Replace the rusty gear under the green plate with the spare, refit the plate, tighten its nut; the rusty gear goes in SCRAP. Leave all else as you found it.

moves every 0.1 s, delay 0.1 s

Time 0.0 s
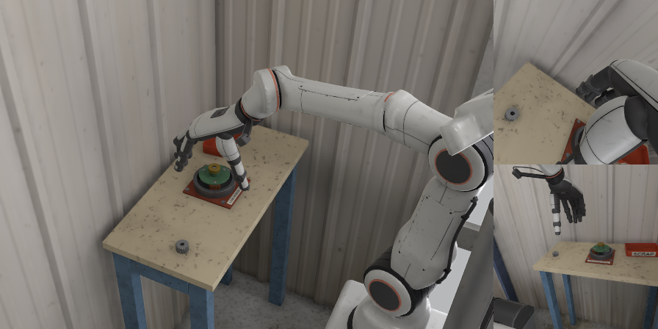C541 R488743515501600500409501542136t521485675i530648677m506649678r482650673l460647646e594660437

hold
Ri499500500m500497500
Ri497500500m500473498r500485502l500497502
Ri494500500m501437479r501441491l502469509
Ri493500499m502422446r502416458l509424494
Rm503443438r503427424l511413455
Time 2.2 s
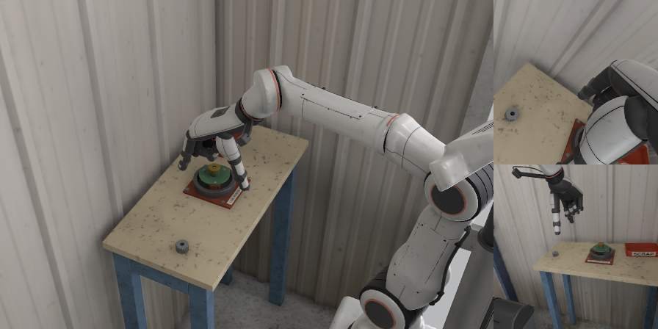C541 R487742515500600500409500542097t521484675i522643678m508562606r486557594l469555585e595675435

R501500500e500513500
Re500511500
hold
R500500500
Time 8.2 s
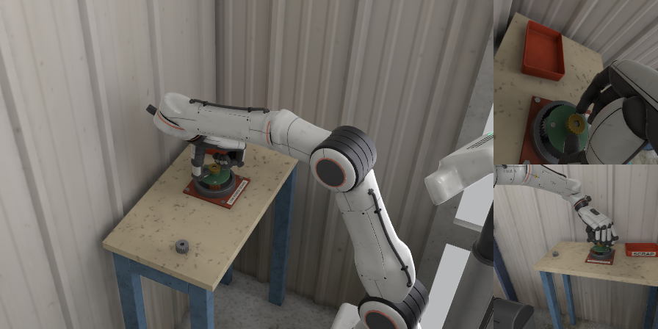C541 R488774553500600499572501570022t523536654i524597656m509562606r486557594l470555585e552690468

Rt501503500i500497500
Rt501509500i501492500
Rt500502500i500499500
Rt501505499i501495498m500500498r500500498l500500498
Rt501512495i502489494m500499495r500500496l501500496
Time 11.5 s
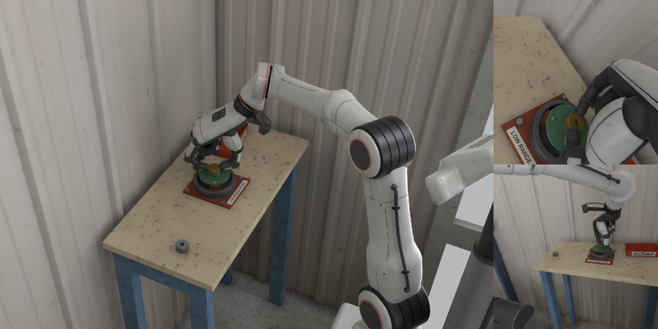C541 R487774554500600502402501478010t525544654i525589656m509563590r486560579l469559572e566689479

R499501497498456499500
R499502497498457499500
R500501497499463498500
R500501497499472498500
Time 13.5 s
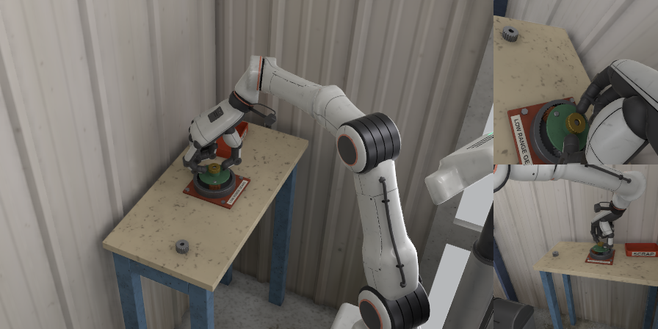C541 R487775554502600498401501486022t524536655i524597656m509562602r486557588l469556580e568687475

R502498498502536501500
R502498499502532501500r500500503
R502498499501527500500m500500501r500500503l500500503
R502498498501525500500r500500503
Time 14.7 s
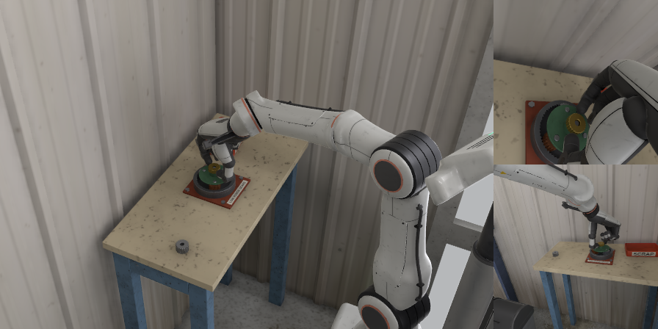C541 R488774553499600499450501586021t524537655i524597657m509562605r486557594l470555585e576681454

R500499500501525499500
R501499500501530499500
R501499500500537499500
R500498499500542499500
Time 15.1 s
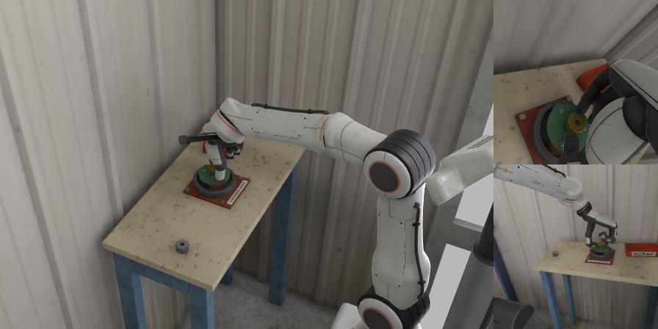C541 R488774553499600499488501599021t524537655i524597657m509562605r486557594l470555585e573682456

R500499499500545499500
R500499499500544499500
R500499499500538498500
R500499500500527498500
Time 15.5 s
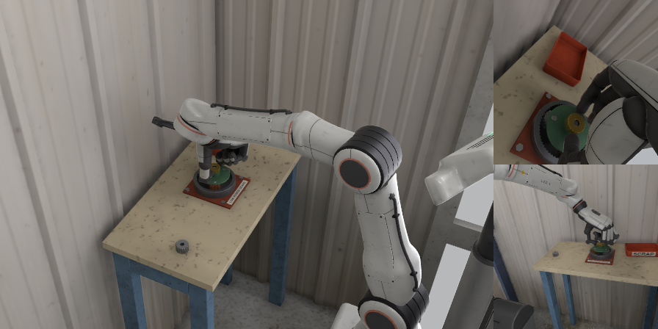C541 R488774553498600499551502586021t524537655i524597657m509562605r486557594l470555585e559686463

R500500500500514499500
hold
hold
Rt500501500i500498500
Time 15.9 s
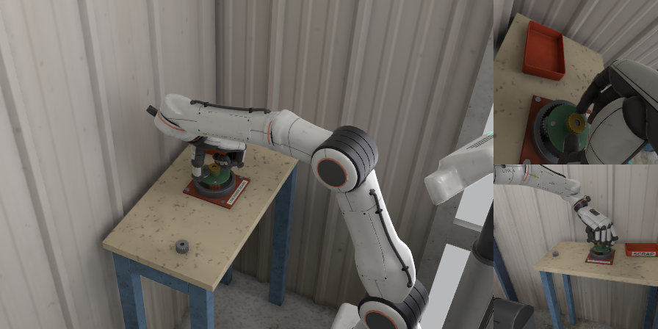C541 R488774552499600500571501570021t524537655i524597657m509562605r486557594l470555585e552690468

Rt500507500i501493500
Rt500511500i501489500
Rt500504499i501496498m500500499r500500499l500500499
Rt501509496i502491495m500500496r500501496l500501497
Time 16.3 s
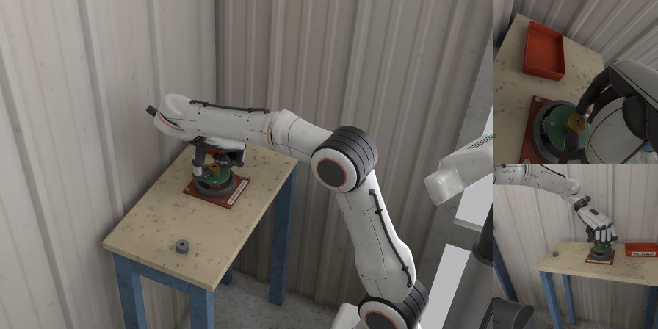C541 R488774553499600500571501570013t524542655i524591657m509562605r486557594l470555585e552690468

Rt502517491i503484490m500499495r500500496l501500496
Rt503521490i504481490m500500495r500500496l501501496
R501498500500492500500t503522491i504480491m500500495r500500496l501501496
R501497501500480500500m500500496r500500496
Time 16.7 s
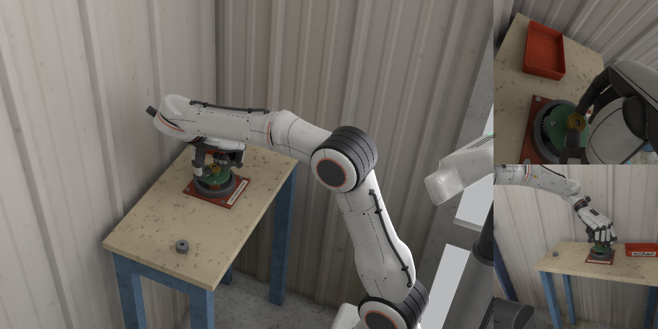C541 R488775552500600500571500570010t524544653i525590655m509561600r486557590l470556581e552690468

R502497502500467500500m500500496r500501496l500501497
R501498502500458500500i502480490m500500496r499501496l500501497
R501498502500455501500
R501498501501457501500m500500496r499501496l500501497
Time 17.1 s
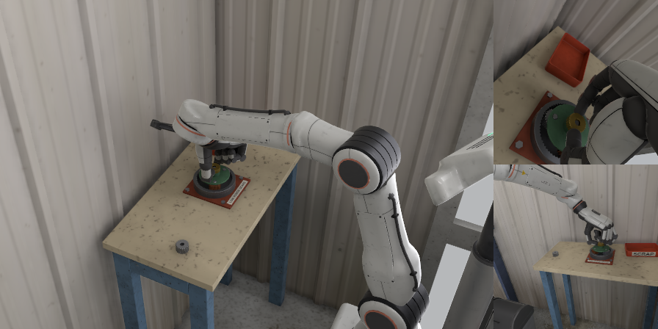C541 R488774553501600499532501595010t523544654i526589655m509562595r486558585l470557577e563685461

R501498501501460502500
R500498501500467502500m500501497r500501497l500501497
R500498501500473501500
R500498501500476501500m500502498r500502498
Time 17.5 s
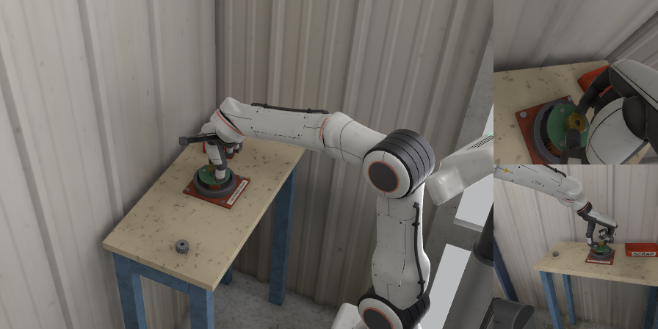C541 R488774553501600499473502596010t524544654i525589655m509562591r486559581l469559573e574682455

R500498501500477501500
R500498501500478501500
R500498501500478501500
R500499501500479501500
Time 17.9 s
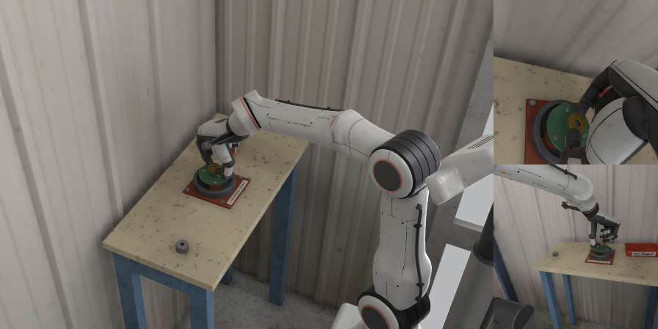C541 R488774553502600499441502581011t524544654i525589655m509564589r486560579l469559572e576682455

R500499501500479501500
R500499500499477501500
R499499500499476501500
R499498500499475501500
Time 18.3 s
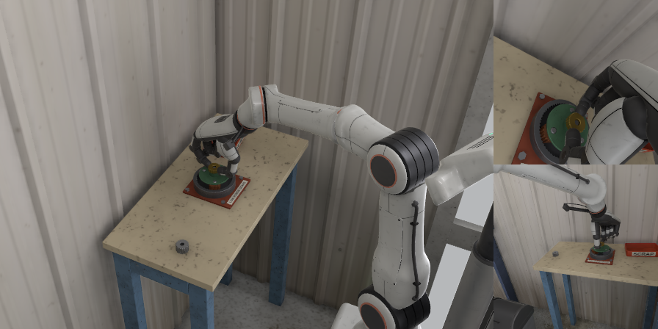C541 R488774554501600500417501556011t525544654i525589655m509564589r486560579l469559572e576682458

R499498500499474501500
R499499500499471500500
R499499500499467500500
R499499499498463500500
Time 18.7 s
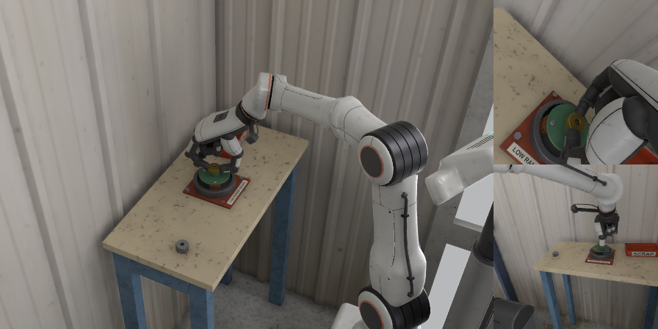C541 R487774554501600502401501512011t525544654i525589655m509564589r486560579l469559572e571685470

R499499499498459500500
R499499499498456499500
R499499498498455499500
R499499498498456499500
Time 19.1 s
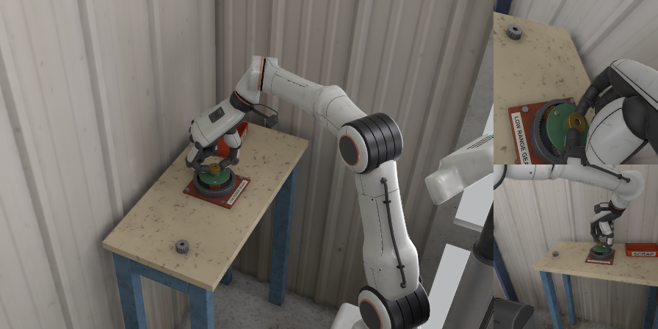C541 R487774554500600502409501458011t525544654i525589655m509564589r486560579l469559572e564691482

R499499498498462498500
R500499498498469498500
R500499498498481498500
R500499498498493498500
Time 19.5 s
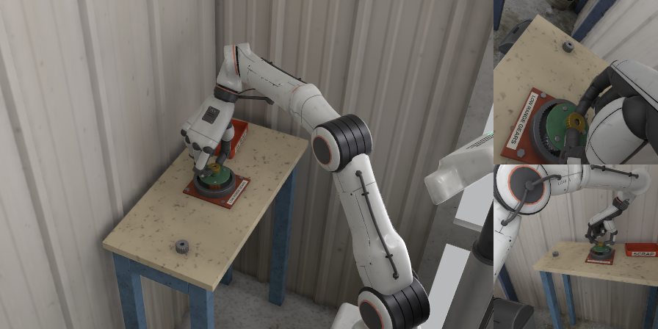C541 R486774554498600502448501415011t525544654i525589655m509564589r486560579l469559572e554703495

hold
hold
hold
hold
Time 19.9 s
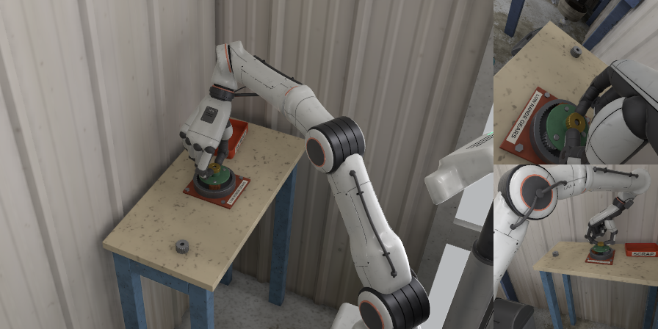C541 R486774554500600501453501412011t525544654i525589655m509564589r486560579l469559572e552705497

hold
R501499497t502522489i504481491r500501500
hold
hold
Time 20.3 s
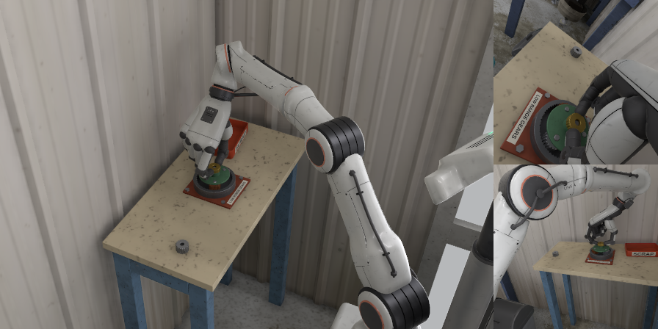C541 R486774554500600501453501412011t524544654i525589655m509564589r486561579l469559572e552705497

Rt503519491i502483492
R500499497500501500500t501508497i500493497
R500499497500502500500t501500500i499500500
R500499498500504500500t501499500i501501500
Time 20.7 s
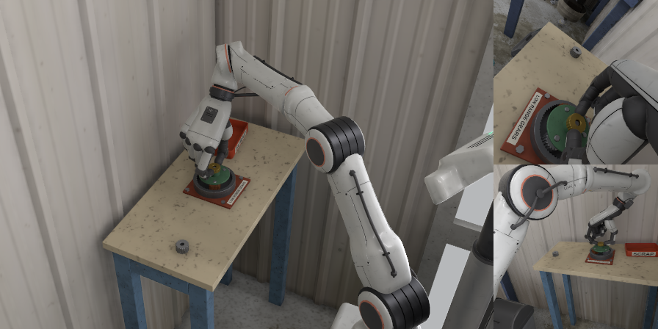C541 R486774553500600500452500412012t523543654i525589655m509564589r486561580l469559572e552705497

R500499499500513500500t501499500i501502500
R501499499500524500500t500499500i500503500
R502499499501535500500t500497500i499505500m500500501r500499501l500500501
R502498500501542500500t501495501i499505501m500499507r500500504l500499502
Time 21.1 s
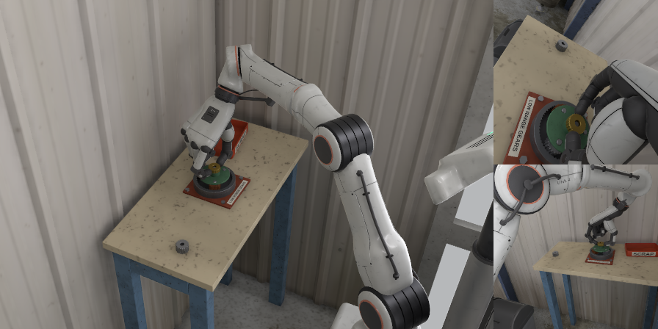C541 R486774553501600500431501428016t523540654i526592656m509564589r486561580l469559572e556701494

R502497500501544501500m500497510r500499506l501497508
R502498500502545502500t501498500i499502500m500498511r500495507l501498505
R502498499502543502500i499501500m500500508r500497508l502497505
R502498499502539502500m500501506r500499506l501498504
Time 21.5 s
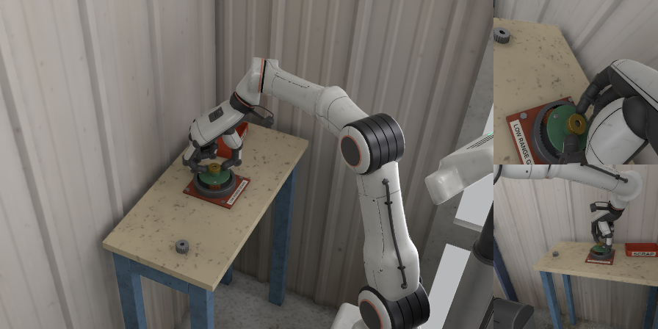C541 R487774554502600499401502485021t524536655i524596656m509561600r486557587l469556578e566689478

R502498499502536501500r500501505
R502498499502532501500m500500502r500500503
R502498499502527501500l500501502
R502499499501525500500r499500501
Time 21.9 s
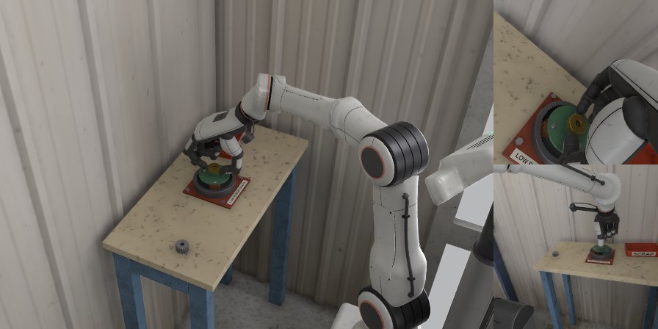C541 R487774553501600498407501536022t524536655i524596656m509562605r486557593l470554582e573683464

R501499499501524500500l500501502
R501499499501523500500r500500501
R501499499501523500500
R501499499501522499500
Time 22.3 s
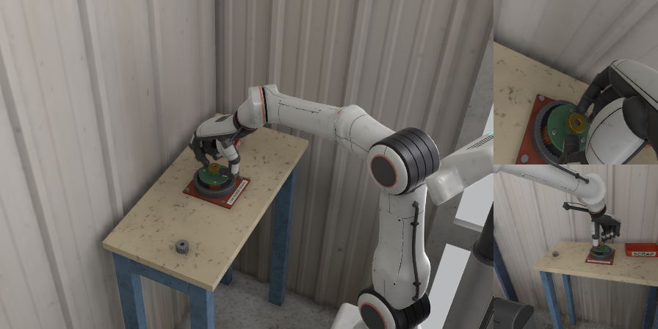C541 R488774553500600498429501570022t524536655i524596656m509562605r486557594l469555584e576682456

R500499499501522499500
R500499499501523500500
R501499499501524500500
R501498499501525499500
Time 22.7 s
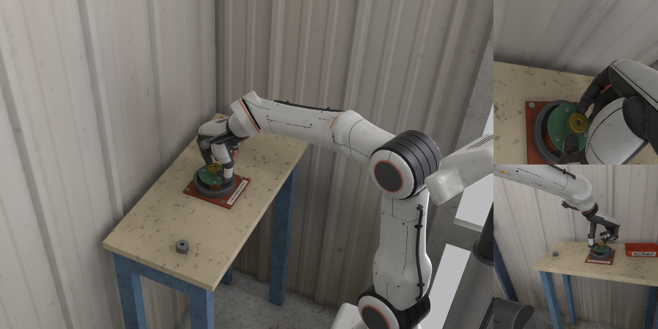C541 R488774553499600498453501588022t524536655i524596656m509562605r486557594l469555584e576681454

R500498499501525499500
R500499499501529499500
R501500499500536499500
R500500500500541499500
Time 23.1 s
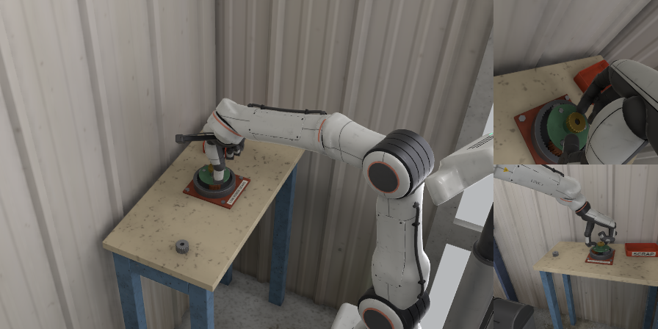C541 R488774552499600499501501600022t524536655i524596656m509562605r486557594l470555584e571682457

R500500499500545499500
R500500499500545499500
R500500499500538499500
R499500499499528499500
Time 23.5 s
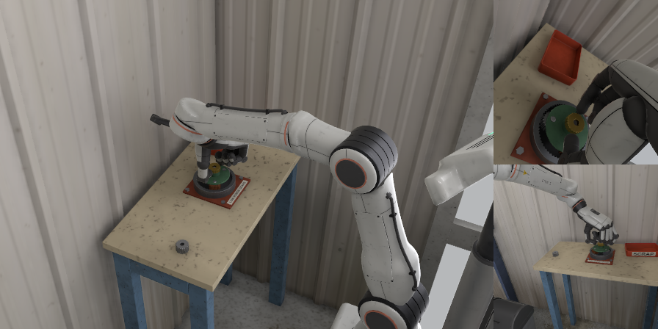C541 R488774552498600500561501579022t524536655i524596656m509562605r486557594l470555584e556688465

R500500499499516499500
hold
hold
hold
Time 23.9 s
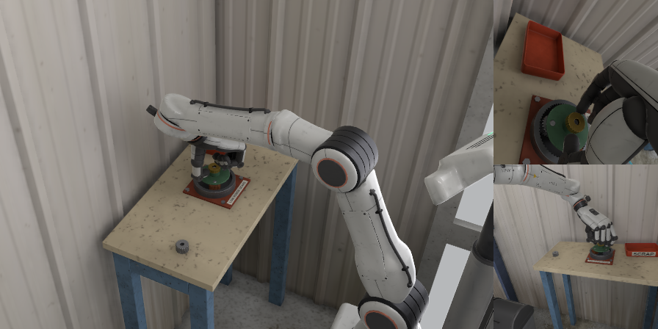C541 R488774552499600500571501570022t524536655i524596656m509562605r486557594l470555584e552690468

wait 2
R501499501
hold
R501499501
hold
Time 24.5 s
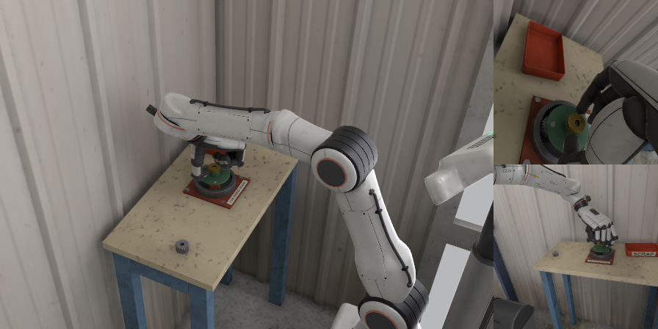C541 R488774553499600500571501570022t524536655i524596656m509562605r486557594l470555584e552690468

hold
Rt500501500
Rt501507500i501494500
Rt500512500i501489500
Rt500503499i501497499r500500499
Rt500508496i501493496m500500497r500500496l501501497
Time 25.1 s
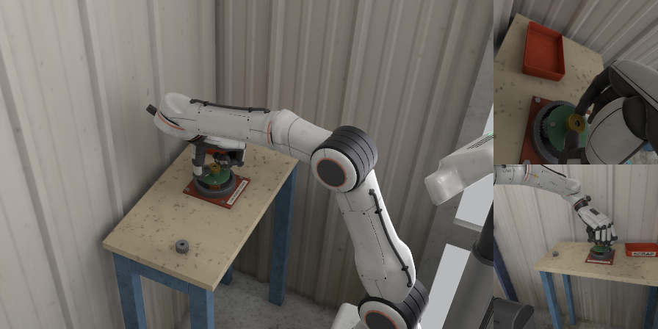C541 R488774553499600500571501570013t524542655i525590657m509562605r486557594l470555584e552690468

Rt502516492i503486491m500500495l501501496
Rt502521491i503481491r500500496
R502498500500492500500i503483492m500500495r500500496l501501496
R502498501500481500500t503521491i504480491m500500496r500500496
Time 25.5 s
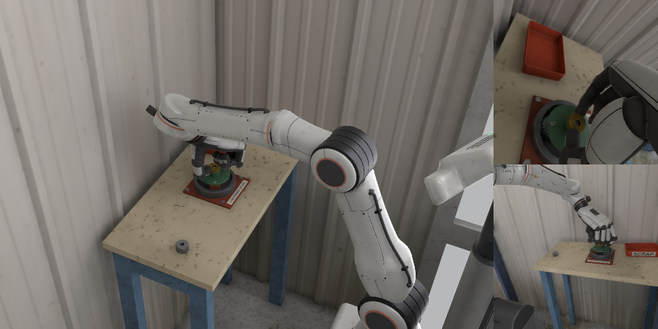C541 R488774553500600499570501571010t525544653i525589655m509562600r486557590l470556581e552690468

R502498501500469500500t502521491m500500496r500500496l501501497
R502498502501459500500m500500496r500501496l500501497
R501498502501455501500m500500496r499501496l500501497
R501498502500454501500m500500496r499501496l500501497
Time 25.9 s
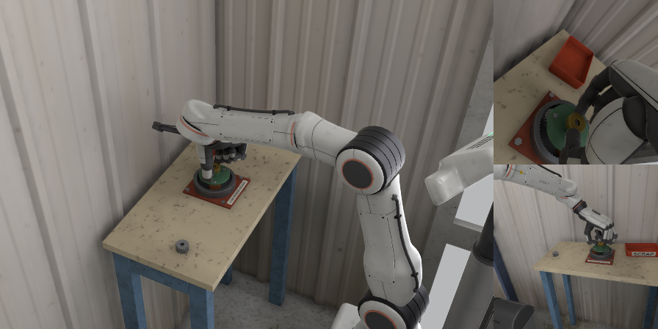C541 R488774553501600499526501597010t525544653i526589655m509562595r486557585l470558576e562685461

R500498502500458501500m500500496r499501497l500501497
R500498501501467502500
R500498501501473502500m500501497r500502498l500501498
R500498501500475501500
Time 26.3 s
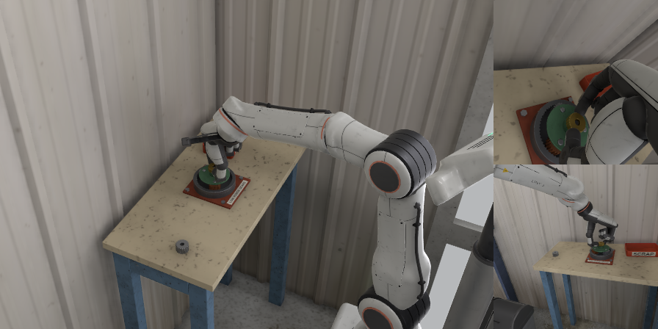C541 R488774553501600499469501595010t525544653i526589655m509562590r486558581l469559573e574682455

R500499501500476501500
R500499501500477501500m500501500r499502499
R500499501500478501500
R500499501500479501500
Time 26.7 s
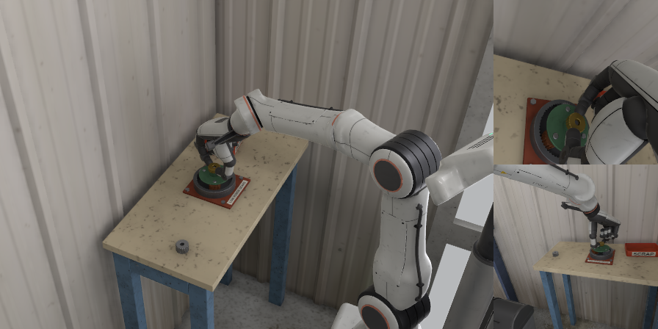C541 R488774554502600500437501578010t525544653i526589655m509564589r486560580l469560572e576682455

R500499501499479501500
R500499501499478501500
R499499500500476501500
R499499500500475501500
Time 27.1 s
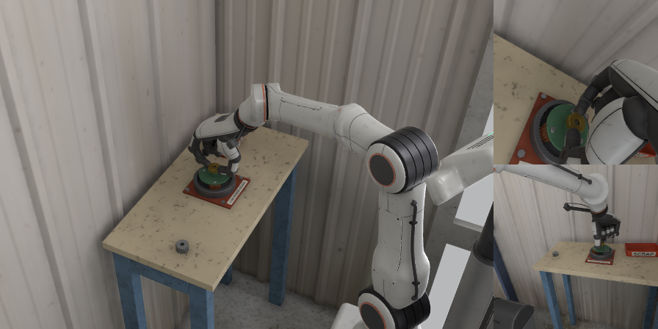C541 R488774554501600501413501548011t525544653i526589655m509564589r485561579l469560572e575682460

R499499500499474500500
R499499500499471500500
R499499500499466500500
R499499499498463500500
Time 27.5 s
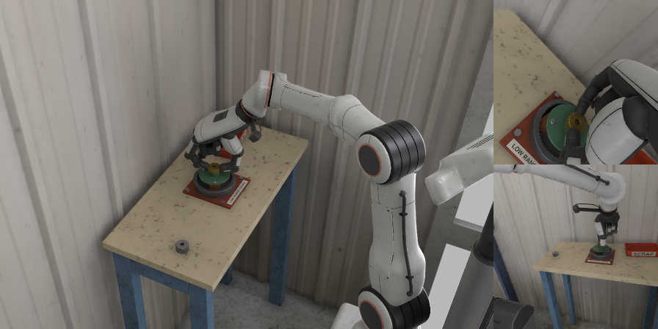C541 R487774554501600501401501512011t525545653i526589655m509564589r485561579l469560572e572684466

R499499499498459500500
R499499499498456499500
R499499498499455499500
R499499498499456499500
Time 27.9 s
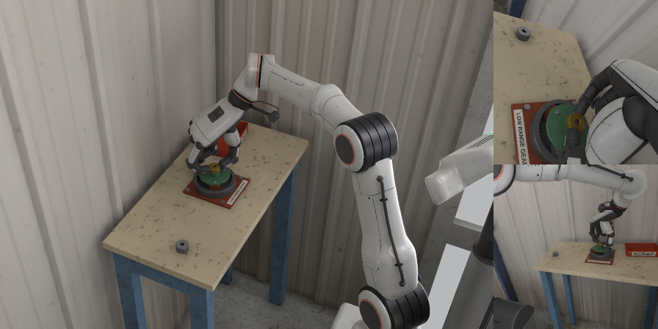C541 R487774554500600502413501451011t525545654i526589656m509564589r485561579l469560572e564691483

R499500498498461498500
R500500498498469498500
R500499498498481498500
hold
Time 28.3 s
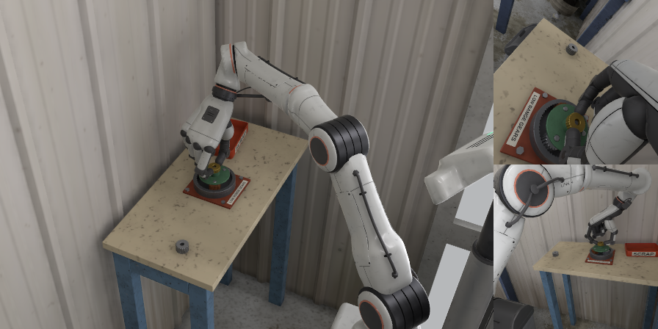C541 R486774554499600501451501413011t525545654i526589656m509564589r485561580l469560572e554703496

hold
hold
hold
Rt501513495i501487494
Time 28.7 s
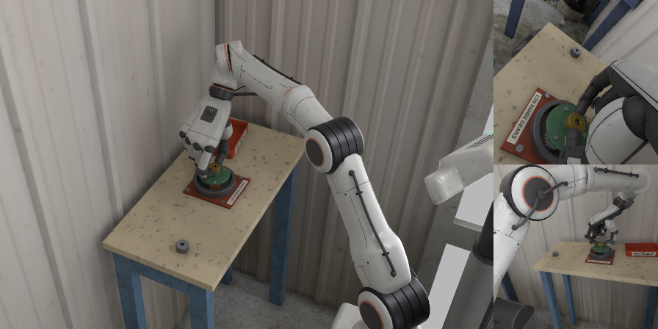C541 R486774554500600500453500412011t525545654i526589656m509564589r485561580l469560572e552706498

R501499498500501500500t500502499i500498499
R501499498501502500500t500499500i500501500
R500500499501504500500t500499500
R500500499500513500500t500499500i500502500
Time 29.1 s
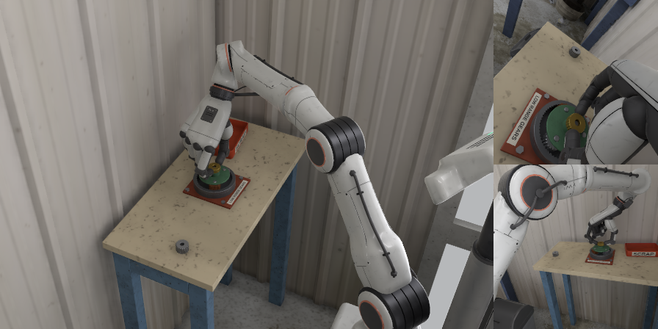C541 R486774554500600501450501413014t525542654i525591656m509564589r485561580l469560572e553704497

R501499500500524500500t500499500i500502500
R502499500500534501500t499496500i499505500m500499505r500498503l501498503
R502499500501541501500t499495501m500499508r500499505l500498504
R502498500501545501500i499503501m500499508r501496507l501497508
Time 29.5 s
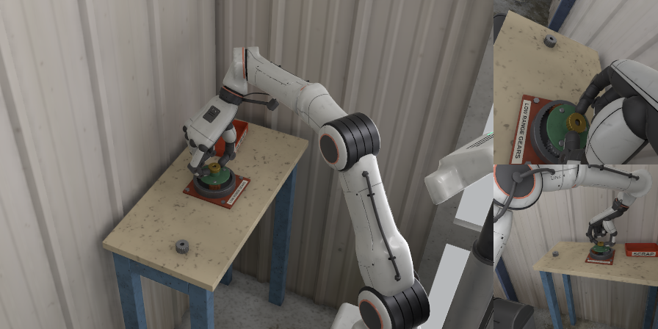C541 R487774554502600499420501440018t524539654i525594656m509563592r485560581l469559574e558698491

R502497500502545502500m500500509r500498508l500499504
R502497500502543502500m500499508r500500506
R502497499502539501500t500501500r500501505l501500502
R502498499502536501500m500499503r500500503
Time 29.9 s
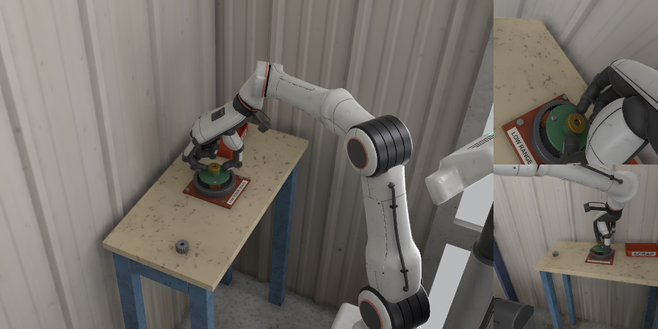C541 R487774554502600498400502501022t524536655i524596657m509562603r486558590l469557579e568687474

R502498499502531501500m500500502r500500503l501500502
R501498499502527501500r500499502l500500502
R501499499502525500500l500500502
R501499498502524500500l500500502
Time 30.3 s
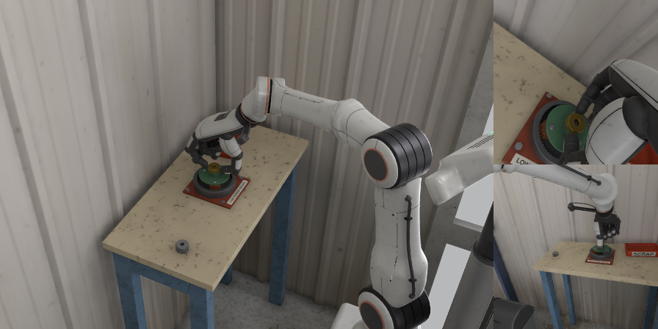C541 R488774554500600498411501546021t524537655i524596657m509562605r486557593l469557582e574683462

R501498499501523500500l500499502
R501498499501522500500
R500499499501522499500l501499501
R500499499501522499500
